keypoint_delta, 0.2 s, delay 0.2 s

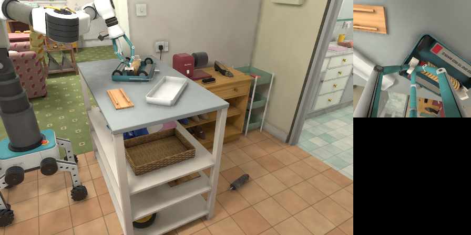R -245 375 1246, 30 95 0, -3 0 100, 7, tips 0 -13 197, 4 7 196, -4 7 196. Base. Camera 1245, 1 49 87, 100 -2 0

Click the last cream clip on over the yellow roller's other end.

R500495514499499465503499527t500530487i470478481m530478481 B500500500
